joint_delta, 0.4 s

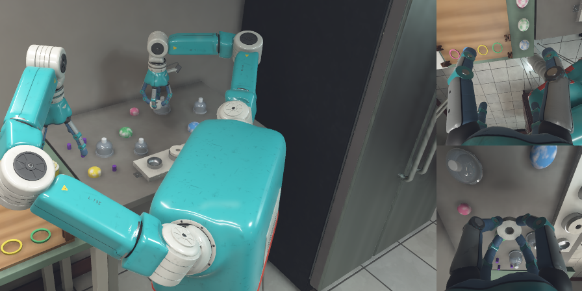R joints 86 106 -81 107 -74 86 99, 378 -506 117, 0 0 -100, -17 99 0, 35, tips 0 -24 123, 24 0 123, 0 25 123, -25 0 123. L joints 117 42 -67 85 -62 107 -15, 412 76 301, 0 0 -100, 0 -100 0, 126, tips 0 73 123, 73 0 123, 0 -73 123, -73 0 123. Torso joints 359. Base. Camera -158 954 1023, 17 -81 -57, -96 -26 10

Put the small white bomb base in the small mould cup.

R575425467624496479694485t500512495i483500493m500482493r516500494 L500500500500500500500500 B500500500
